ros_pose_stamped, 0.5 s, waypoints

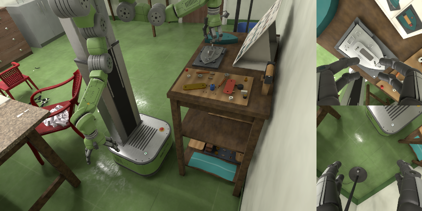R 176 -431 699, 0 0 -100, 60 80 0, 126, tips 18 -74 147, 18 74 147, -18 74 147, -18 -74 147. L 468 319 973, 0 0 -100, 70 -71 0, 40, tips 18 28 130, 18 -28 130, -18 -28 130, -18 28 130. Base. Camera 782 -716 1483, -44 59 -67, 86 49 -14
right_pose: {position: {x: 0.1763, y: -0.4309, z: 0.6989}, orientation: {x: -0.318, y: -0.948, z: -0.001, w: 0.002}}
right_gripper: {position: 0.1261}
right_thumb: {thumb_x: 0.0184, thumb_y: -0.0739, thumb_z: 0.1467}
right_index: {index_x: 0.0184, index_y: 0.0737, index_z: 0.1467}
right_middle: {middle_x: -0.0184, middle_y: 0.0737, middle_z: 0.1467}
right_ring: {ring_x: -0.0184, ring_y: -0.0737, ring_z: 0.1467}
left_pose: {position: {x: 0.4684, y: 0.3189, z: 0.9727}, orientation: {x: -0.925, y: -0.381, z: -0.001, w: 0.001}}
left_gripper: {position: 0.0396}
left_thumb: {thumb_x: 0.0184, thumb_y: 0.0279, thumb_z: 0.1304}
left_index: {index_x: 0.0184, index_y: -0.0277, index_z: 0.1305}
left_middle: {middle_x: -0.0184, middle_y: -0.0277, middle_z: 0.1305}
left_ring: {ring_x: -0.0184, ring_y: 0.0277, ring_z: 0.1305}
base: {forward: 0.0000, left: 0.0000, turn_left: 0.000}

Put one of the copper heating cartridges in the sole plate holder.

right_pose: {position: {x: 0.1754, y: -0.4306, z: 0.6993}, orientation: {x: -0.318, y: -0.948, z: -0.001, w: 0.001}}
right_thumb: {thumb_x: 0.0184, thumb_y: -0.0738, thumb_z: 0.1467}
right_index: {index_x: 0.0184, index_y: 0.0736, index_z: 0.1467}
right_middle: {middle_x: -0.0184, middle_y: 0.0736, middle_z: 0.1467}
right_ring: {ring_x: -0.0184, ring_y: -0.0736, ring_z: 0.1467}
left_pose: {position: {x: 0.4671, y: 0.3193, z: 0.9732}, orientation: {x: -0.925, y: -0.381, z: -0.001, w: 0.000}}
left_gripper: {position: 0.0395}
left_thumb: {thumb_x: 0.0184, thumb_y: 0.0277, thumb_z: 0.1310}
left_index: {index_x: 0.0184, index_y: -0.0285, index_z: 0.1307}
left_middle: {middle_x: -0.0184, middle_y: -0.0285, middle_z: 0.1307}
left_ring: {ring_x: -0.0184, ring_y: 0.0286, ring_z: 0.1307}
base: {forward: 0.0534, left: -0.0847, turn_left: 0.038}
